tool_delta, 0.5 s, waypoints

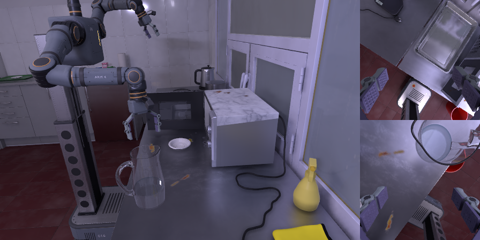R -159 374 796, 6 99 -14, -83 -3 -55, 106. L -181 37 1667, 40 90 16, 59 -12 -80, 106. Camera 597, -2 37 93, 100 6 0

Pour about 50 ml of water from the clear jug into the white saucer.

R453555620490510541501 L500500500500500500500
